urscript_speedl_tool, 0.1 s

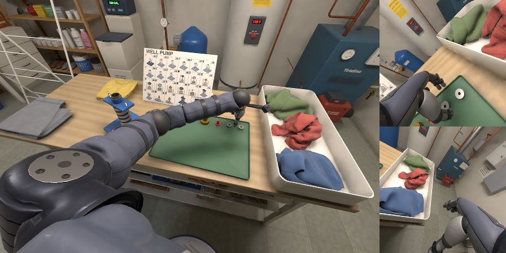R 537 311 107, 0 100 0, 59 0 81, 96, tips 15 -12 123, 21 106 124, 4 106 125, -13 107 122, -28 104 102. L 235 525 535, -1 100 1, -39 0 -92, 56, tips 15 -11 124, 24 -81 125, 6 -82 126, -10 -40 66, -21 -39 60. Base. Head 36 47. Camera 585, 0 73 68, 100 0 0

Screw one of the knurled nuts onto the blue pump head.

speedl(in_tool([0.000, 0.000, 0.000, 0.00, 0.00, 0.00]), a=5) # right
rq_move(0) # right
set_thumb([0.000, 0.000, 0.000]) # right
set_index([0.000, 0.000, 0.000]) # right
set_middle([0.000, 0.000, 0.000]) # right
set_ring([0.000, 0.000, 0.000]) # right
set_little([0.000, 0.000, 0.000]) # right
speedl(in_tool([0.088, -0.003, 0.068, -0.05, 0.11, 0.00]), a=5) # left
rq_move(132) # left
set_thumb([0.000, -0.010, 0.000]) # left
set_index([0.000, 0.010, 0.000]) # left
set_middle([0.000, 0.000, 0.000]) # left
set_ring([0.000, 0.000, 0.000]) # left
set_little([0.000, 0.000, 0.000]) # left
set_base([0.000, 0.000, 0.00])
set_head([0.00, 0.00])
